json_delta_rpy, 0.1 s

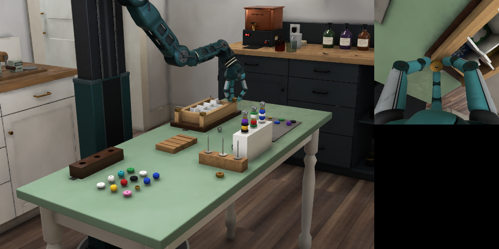R 252 480 81, 0 -1 -100, -97 -23 1, 29, tips 0 -23 152, 20 11 152, -20 11 152. Base. Camera 1353 -1413 644, -56 77 -30, 81 58 -2

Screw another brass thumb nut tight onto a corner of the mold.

{"arm": {"position": {"x": 0.1, "y": 0.7, "z": 0.3}, "rotation": {"roll": 0.4, "pitch": 0.0, "yaw": 11.9}, "grip": 0.17, "thumb": {"thumb_x": 0.0, "thumb_y": 3.6, "thumb_z": 0.0}, "index": {"index_x": -3.0, "index_y": -2.4, "index_z": 0.0}, "middle": {"middle_x": 3.2, "middle_y": -2.0, "middle_z": 0.0}}}
